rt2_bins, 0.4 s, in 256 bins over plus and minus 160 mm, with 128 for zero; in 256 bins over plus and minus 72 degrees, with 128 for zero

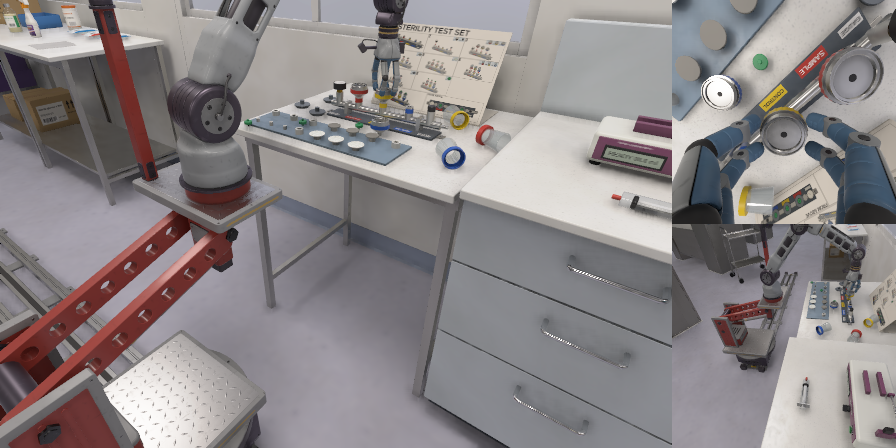R 895 -118 974, -1 0 -100, 66 75 0, 49, tips 18 -33 146, 18 33 146, -18 33 147, -18 -32 147. Base. Camera -240 -769 1316, 67 50 -55, 60 -80 0

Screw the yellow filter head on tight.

0 128 128 128 128 127 163 156 128 128 128 128 128 128 128 128 128 128 128 128 128 128 128
